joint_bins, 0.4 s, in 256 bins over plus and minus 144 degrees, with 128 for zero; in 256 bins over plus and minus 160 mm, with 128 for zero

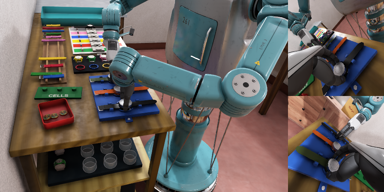R joints 44 48 -58 121 59 -60 -6, 398 -119 836, 0 -1 -100, 41 91 -1, 46, tips 15 16 124, 24 78 125, 7 77 125. L joints 62 27 -66 88 91 -76 -64, 435 56 837, 0 0 -100, 40 91 0, 45, tips 14 -16 124, 24 -77 125, 6 -76 125. Torso joints 287. Base. Camera 736 593 1297, -47 -67 -57, -86 51 11

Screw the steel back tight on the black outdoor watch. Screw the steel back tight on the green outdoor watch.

138 121 124 112 153 114 83 110 128 133 128 127 124 128 128 125 128 119 134 131 145 99 137 176 110 129 124 128 128 132 128 128 131 128 128 128 128 128
